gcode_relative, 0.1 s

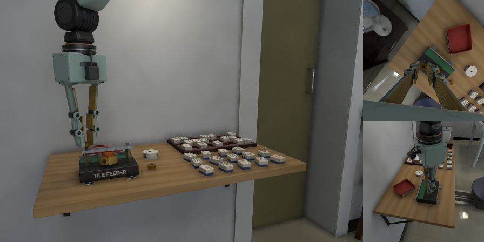R 705 671 122, 0 0 -100, 53 -85 0, 25. Camera -105 684 312, 92 -36 -18, -36 -93 0

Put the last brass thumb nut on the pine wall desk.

G91 G1 X0.1 Y0.1 Z2.1 A0.0 B0.0 C0.0 S19.4
